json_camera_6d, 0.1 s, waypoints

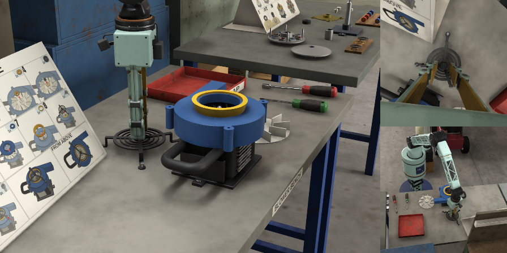R -123 -3 1359, 0 92 40, 5 -40 92, 42. Base. Camera 603, 0 -92 -40
{"arm": {"position": [-0.123, -0.003, 1.359], "rotation": [-0.999, -0.020, 0.046, 0.051, -0.397, 0.917], "gripper": 0.042}, "base": [0.000, 0.000, 0.000]}

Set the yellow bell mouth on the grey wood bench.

{"arm": {"position": [-0.123, -0.003, 1.360], "rotation": [-0.999, -0.022, 0.046, 0.051, -0.402, 0.914], "gripper": 0.047}, "base": [0.000, 0.000, 0.000]}
